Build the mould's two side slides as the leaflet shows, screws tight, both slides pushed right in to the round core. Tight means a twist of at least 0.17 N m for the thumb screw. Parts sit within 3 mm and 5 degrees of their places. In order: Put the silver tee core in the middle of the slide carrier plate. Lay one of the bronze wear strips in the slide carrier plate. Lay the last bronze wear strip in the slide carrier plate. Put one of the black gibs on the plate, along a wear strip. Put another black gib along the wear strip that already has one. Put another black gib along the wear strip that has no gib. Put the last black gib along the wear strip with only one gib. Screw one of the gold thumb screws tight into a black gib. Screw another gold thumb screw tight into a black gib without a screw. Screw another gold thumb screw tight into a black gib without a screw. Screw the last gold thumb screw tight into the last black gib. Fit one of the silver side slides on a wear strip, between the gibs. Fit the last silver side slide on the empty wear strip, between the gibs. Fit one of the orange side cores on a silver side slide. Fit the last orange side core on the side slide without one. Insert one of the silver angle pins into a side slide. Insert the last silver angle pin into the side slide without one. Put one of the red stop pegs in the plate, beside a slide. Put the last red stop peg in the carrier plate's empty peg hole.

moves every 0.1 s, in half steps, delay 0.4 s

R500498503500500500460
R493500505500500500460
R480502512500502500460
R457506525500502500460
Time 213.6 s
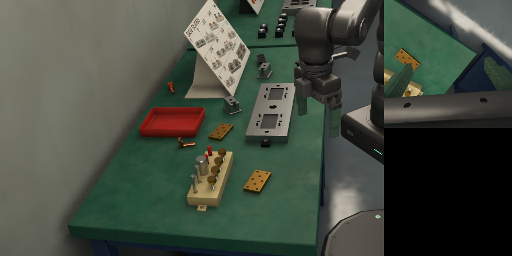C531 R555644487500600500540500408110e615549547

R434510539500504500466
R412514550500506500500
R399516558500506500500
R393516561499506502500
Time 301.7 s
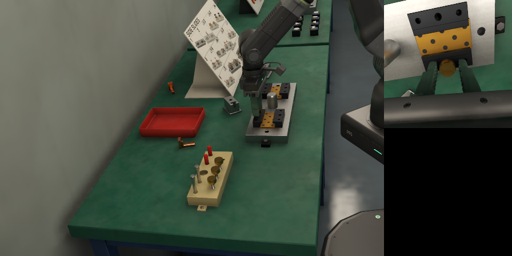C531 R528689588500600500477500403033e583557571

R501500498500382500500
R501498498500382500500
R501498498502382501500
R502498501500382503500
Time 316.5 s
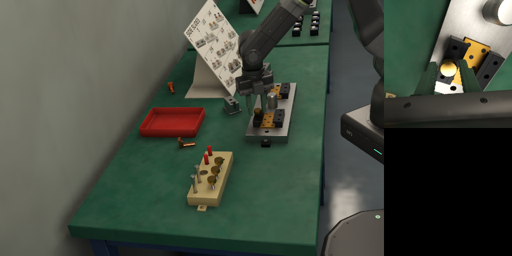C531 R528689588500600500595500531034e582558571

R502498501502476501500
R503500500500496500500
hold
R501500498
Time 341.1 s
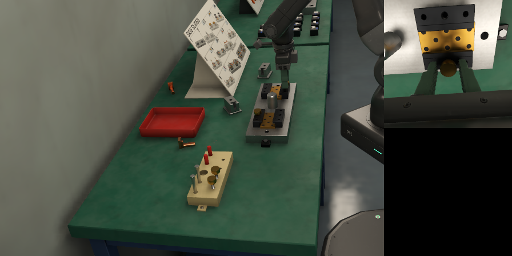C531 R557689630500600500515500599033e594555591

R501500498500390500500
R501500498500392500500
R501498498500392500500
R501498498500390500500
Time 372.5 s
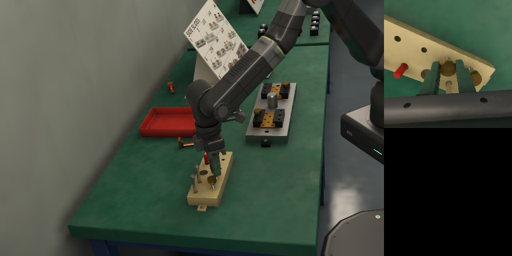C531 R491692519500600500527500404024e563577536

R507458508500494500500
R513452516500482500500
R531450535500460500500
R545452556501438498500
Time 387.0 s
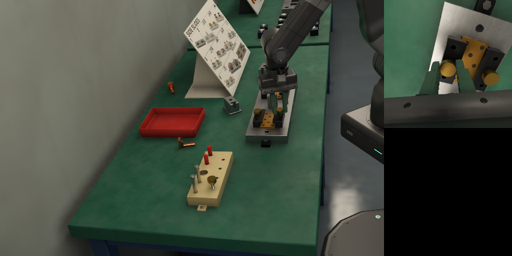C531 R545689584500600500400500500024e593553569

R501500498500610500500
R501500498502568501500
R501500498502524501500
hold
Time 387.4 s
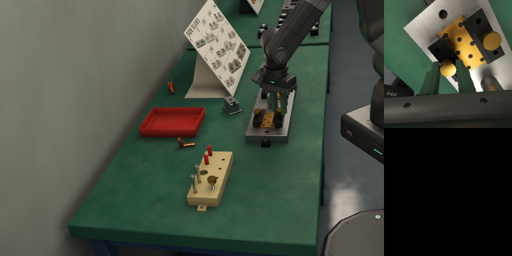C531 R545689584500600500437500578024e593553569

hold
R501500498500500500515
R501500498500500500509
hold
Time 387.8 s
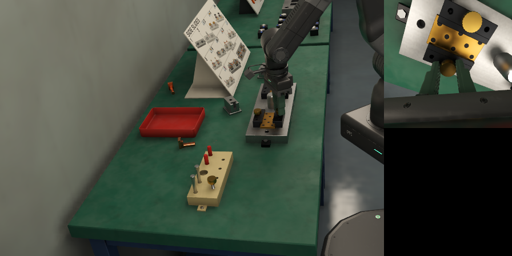C531 R545689584500600500474500597024e593553569

hold
hold
hold
hold
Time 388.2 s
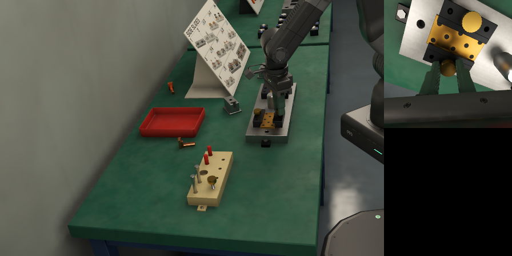C531 R545689584500600500475500597024e593553569

hold
R503500500500492500500
R503500500500450500500
R500498500500406500500
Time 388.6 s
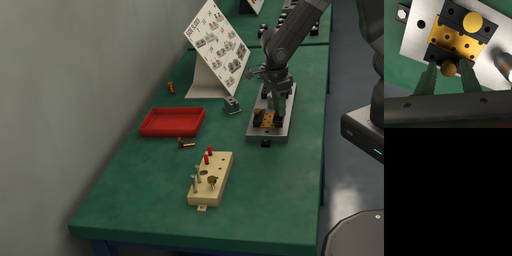C531 R545689584500600500475500597033e593553569

R500498500500386500500
R501500498500382500500
R501500498500382500500
R503498500500382500500
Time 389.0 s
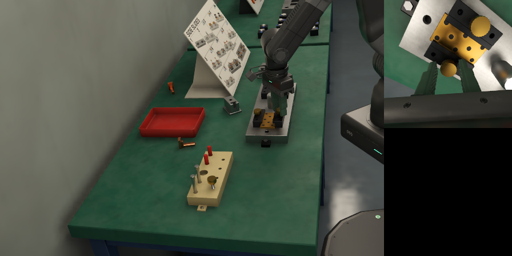C531 R545689584500600500451500587033e593553569

R502498501500382500500
R502500501500382500500
R500500500500382500500
R501500498500382500500
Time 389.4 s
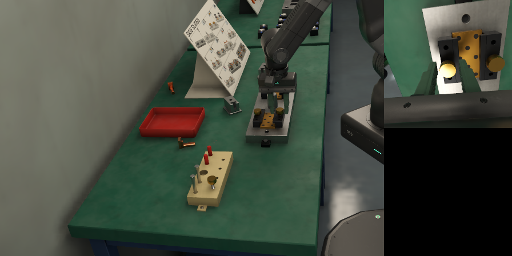C531 R545689584500600500401500517033e593553569

R501498498500382500500
R501498498500384500500
R500500500501384498500
R502500501501382498500
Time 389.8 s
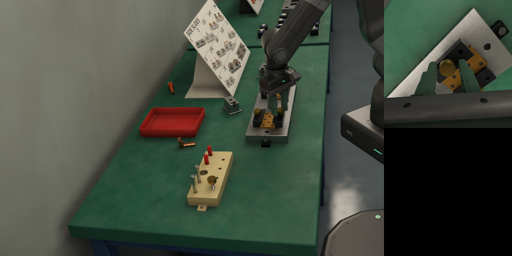C531 R545689584499600500425500434033e593553569

R503500500500382500500
R503498500500382500500
R501498498500382500500
R501500498500382500500
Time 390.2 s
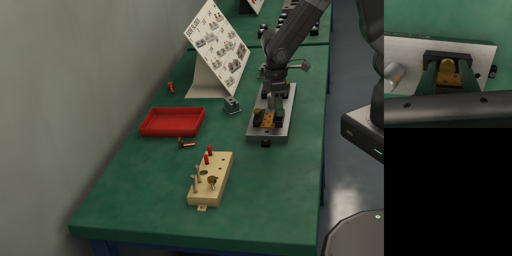C531 R545689584500600500504500400033e593553569

R500500500500382500500
R500500500500382500500
R503498500500382500500
R503498500500382500500
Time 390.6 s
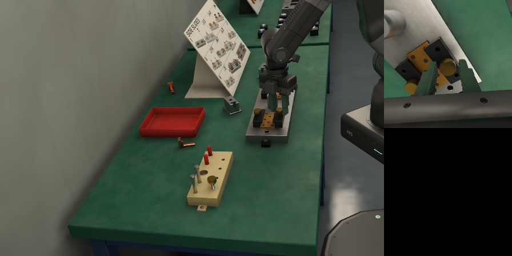C531 R545689584500600500581500441033e593553569

R501498498500382500500
R500500500500382500500
R500500500500384500500
R502500501500392500467
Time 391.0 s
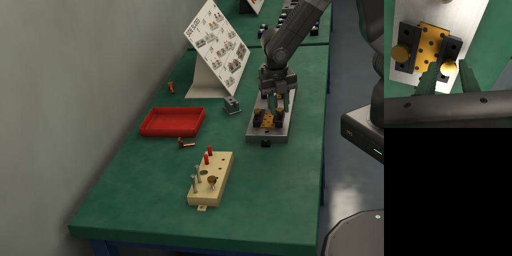C531 R545689584500600500597500526033e593553569

R503500500500432500500
R501498498499476502500
R501498498
hold
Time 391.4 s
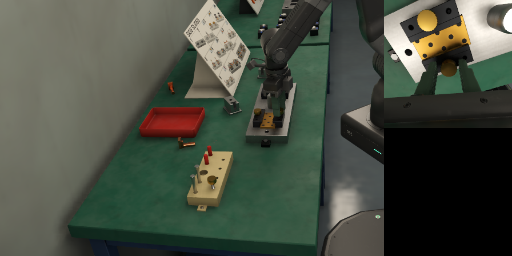C531 R545689584500600500542500591033e593553569

R501498498500500500500
R501498498500508500500
R501498498500550500500
R500498497502594501500
R500498497502614501500
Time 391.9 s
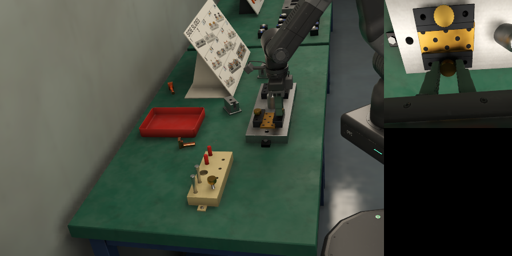C531 R545689584500600500523500597024e593553569

R500498497500618500500
R500498497500620500500
R500498497502620501500
R500498497502620501500
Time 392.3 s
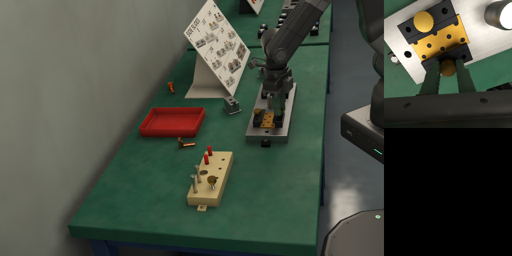C531 R545689584500600500564500577024e593553569

R500498497500618500500
R500498497499618502500
R500498497499620502500
R500498497500620500500
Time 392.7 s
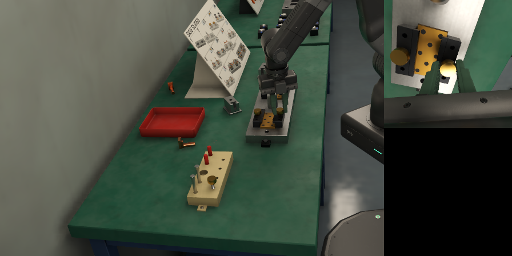C531 R545689584500600500600500498024e593553569

R500498497500620500500
R500498497500620503500
R500498497500618503500
R500498497500618500500
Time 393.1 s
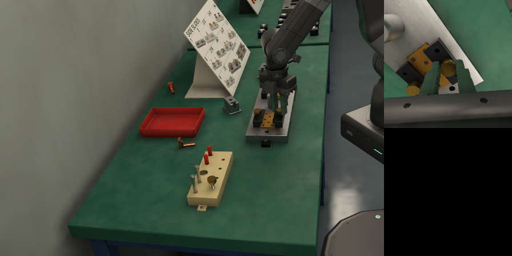C531 R545689584500600500561500421024e593553569

R500498497500620500500
R500498497500620500500
R500498497500620500500
R500498497502620501500
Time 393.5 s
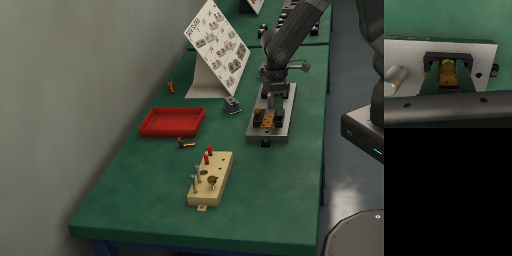C531 R545689584500600500478500403024e593553569

R500498497502618501500
R500498497500618500500
R500498497499620502500
R500498497499620502500
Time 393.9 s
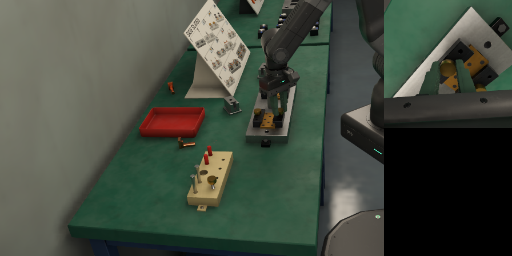C531 R545689584500600500410500457024e593553569

R500498497500620500500
R500498497500620500500
R500498497502610501500
R500498497502570501500
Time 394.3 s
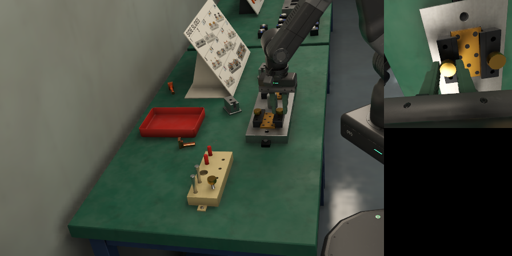C531 R545689584500600500410500543024e593553569

hold
hold
hold
R500498497502500501514
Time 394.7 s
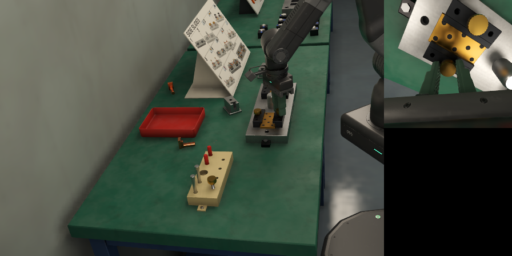C531 R545689584500600500469500595024e593553569

R500498497500500503509
hold
R501498498500502500500
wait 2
R501500498502472501500
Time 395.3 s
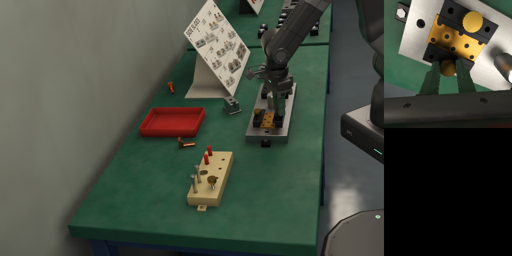C531 R545689584500600500474500597024e593553569

R501500498500426500500
R500500500500394500500
R502498501500384500500
R503498500500382500500
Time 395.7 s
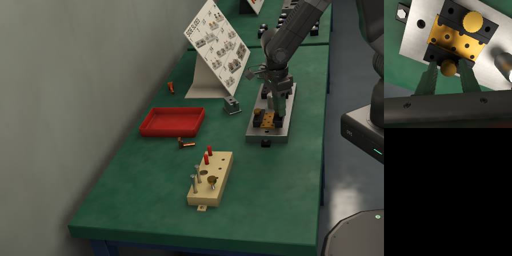C531 R545689584500600500472500596033e593553569

R501500498500382500500
R500500500500382500500
R500498500500382500500
R500498500500382500500
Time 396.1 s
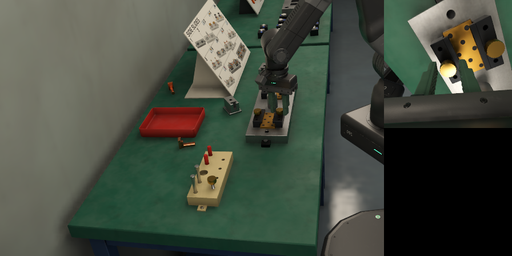C531 R545689584500600500412500548033e593553569

R503500500500382500500
R503500500500382500500
R501500498500382500500
R500498500501382498500
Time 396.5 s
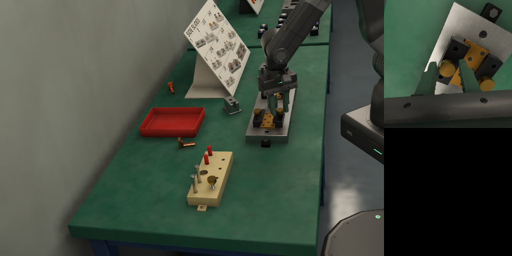C531 R545689584500600500407500462033e593553569

R500498500501382498500
R501500498500382500500
R503500500500382500500
R503500500500384500500
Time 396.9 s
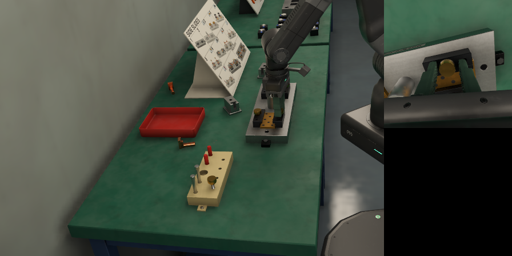C531 R545689584500600500472500404033e593553569

R503498500500384500500
R500498500500382500500
R500500500500382500500
R501500498500382500500
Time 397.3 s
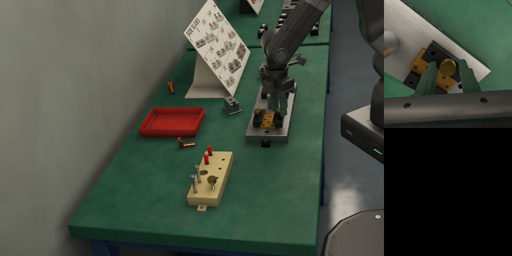C531 R545689584500600500557500418033e593553569

R503498500500382500500
R503498500500382500500
R502500501500382500500
R500500500500382500500
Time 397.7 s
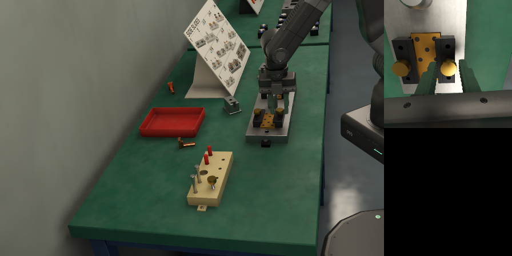C531 R545689584500600500600500492033e593553569

R501500498500382500500
R501498498500410500467
R503498500500456500500
hold
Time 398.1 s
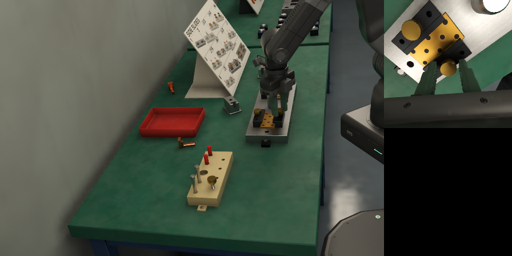C531 R545689584500600500569500573033e593553569

R500500500
hold
hold
R500500497499528502500
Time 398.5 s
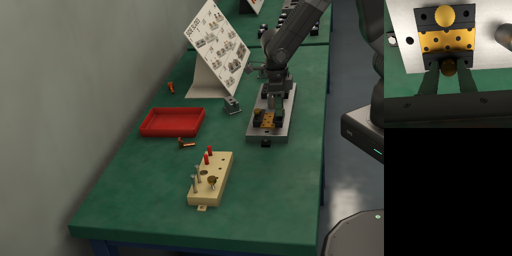C531 R545689584500600500522500598024e593553569

R500500497499574502500
R500500497499608502500
R500500497500620503500
R500500497500620503500
R500500497499620502500
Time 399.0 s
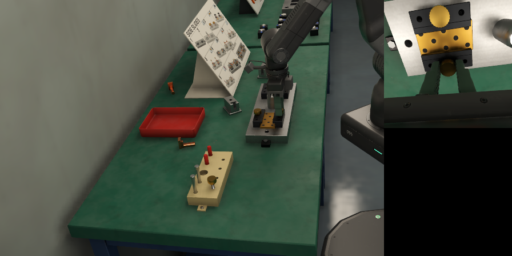C531 R545689584500600500537500593024e593553569

R500500497499620502500
R500500497499620502500
R500500497499620502500
R500500497499620502500
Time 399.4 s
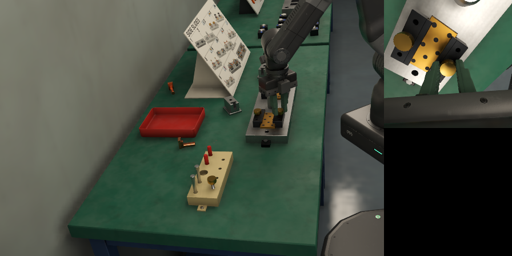C531 R545689584500600501595500532024e593553569

R500500497499620502500
R500500497500620503500
R500500497500620503500
R500500497500620500500
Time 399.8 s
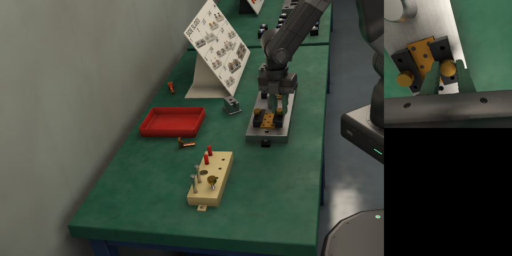C531 R545689584500600500584500446024e593553569

R500500497500620500500
R500500497502620501500
R500500497502622501500
R500500497500622503500
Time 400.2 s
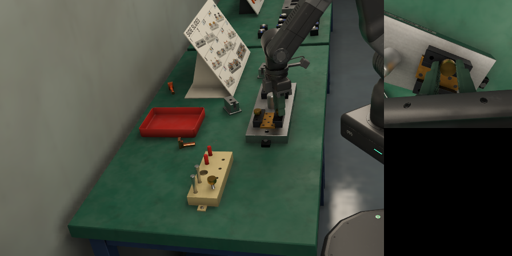C531 R545689584500600500511500401024e593553569

R500500497499620502500
R500500497500620500500
R500500497500620500500
R500500497499620502500
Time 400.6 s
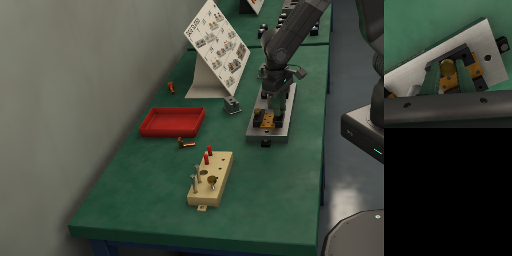C531 R545689584500600500429500429024e593553569

R500500497500620500500
R500500497500620500500
R500500497502620501500
R500500497502620501500
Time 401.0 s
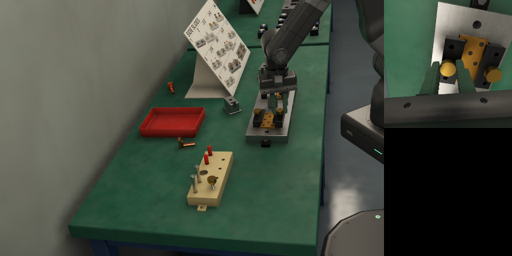C531 R545689584500600500401500510024e593553569

R500500497500594503500
R500500497500546503500
hold
hold
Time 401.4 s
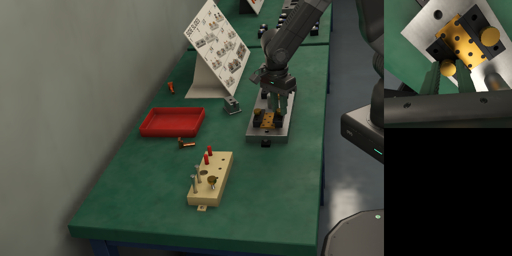C531 R545689584500600500446500584024e593553569

R500500497500502500514
R500500497500502500510
hold
hold
hold
